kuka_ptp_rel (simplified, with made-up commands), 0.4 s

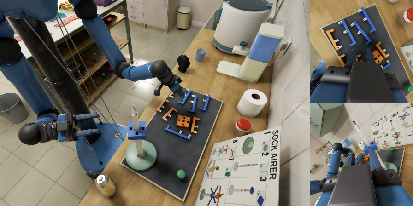R joints 29 4 130 78 -74 -21, 526 -225 1316, 75 66 5, 62 -67 -41, 45. L joints -11 36 91 -29 -107 53, 668 206 1169, 36 41 -84, 81 -58 7, 28. Torso joints 806. Base. Camera 889 -403 1832, -34 55 -76, 85 53 0

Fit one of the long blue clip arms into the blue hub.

R: PTP_REL {A1 0.06, A2 -0.02, A3 0.03, A4 0.06, A5 -0.03, A6 -0.01}
L: PTP_REL {A1 5.93, A2 6.18, A3 -21.79, A4 -2.16, A5 0.49, A6 24.32}
